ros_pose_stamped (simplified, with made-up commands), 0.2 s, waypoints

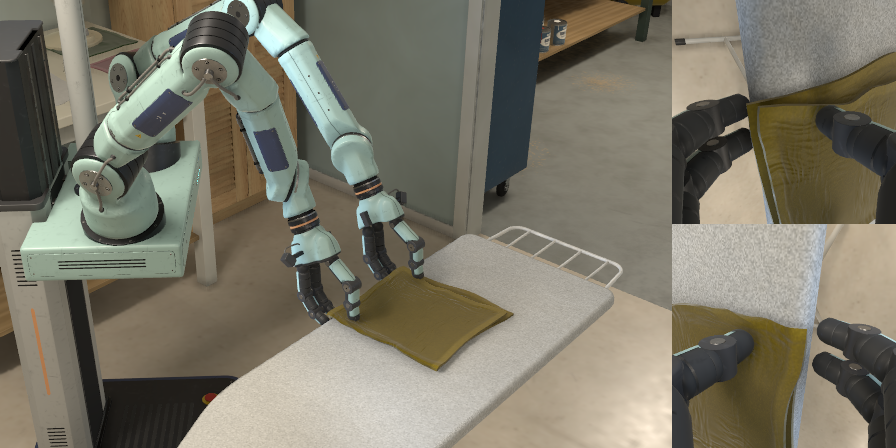R 498 -365 890, 34 -35 -87, -62 61 -49, 49, tips 0 -36 177, 15 36 178, -15 36 178. L 640 -227 891, 37 -37 -85, 60 -60 53, 50, tips 0 37 177, 15 -36 178, -15 -36 178. Camera 419 -1880 1950, 4 87 -49, 100 -5 0
right_pose: {position: {x: 0.4978, y: -0.3654, z: 0.8899}, orientation: {x: -0.372, y: 0.893, z: -0.237, w: 0.093}}
right_gripper: {position: 0.0491}
right_thumb: {thumb_x: 0.0000, thumb_y: -0.0360, thumb_z: 0.1768}
right_index: {index_x: 0.0152, index_y: 0.0356, index_z: 0.1784}
right_middle: {middle_x: -0.0152, middle_y: 0.0356, middle_z: 0.1784}
left_pose: {position: {x: 0.6400, y: -0.2271, z: 0.8905}, orientation: {x: 0.889, y: 0.367, z: 0.106, w: 0.252}}
left_gripper: {position: 0.0503}
left_thumb: {thumb_x: 0.0000, thumb_y: 0.0372, thumb_z: 0.1766}
left_index: {index_x: 0.0152, index_y: -0.0357, index_z: 0.1783}
left_middle: {middle_x: -0.0152, middle_y: -0.0355, middle_z: 0.1781}

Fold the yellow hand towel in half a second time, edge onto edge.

right_pose: {position: {x: 0.5033, y: -0.3700, z: 0.8946}, orientation: {x: -0.372, y: 0.897, z: -0.222, w: 0.091}}
right_gripper: {position: 0.0502}
right_thumb: {thumb_x: 0.0000, thumb_y: -0.0373, thumb_z: 0.1767}
right_index: {index_x: 0.0152, index_y: 0.0366, index_z: 0.1784}
right_middle: {middle_x: -0.0152, middle_y: 0.0361, middle_z: 0.1783}
left_pose: {position: {x: 0.6410, y: -0.2298, z: 0.8953}, orientation: {x: 0.890, y: 0.368, z: 0.103, w: 0.250}}
left_gripper: {position: 0.0501}
left_thumb: {thumb_x: 0.0000, thumb_y: 0.0373, thumb_z: 0.1766}
left_index: {index_x: 0.0152, index_y: -0.0353, index_z: 0.1782}
left_middle: {middle_x: -0.0152, middle_y: -0.0351, middle_z: 0.1780}
